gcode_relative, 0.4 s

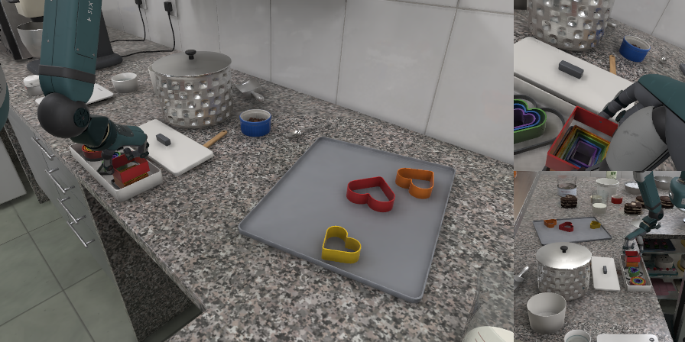R 307 229 63, -7 38 -92, 98 18 0, 42, tips 15 7 124, 15 86 125, 6 43 68. Base. Camera 190 -519 498, 43 71 -56, 84 -53 -3

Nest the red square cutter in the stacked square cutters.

G91 G1 X0.5 Y-1.0 Z-10.0 A1.3 B0.9 C-1.7 S27.6
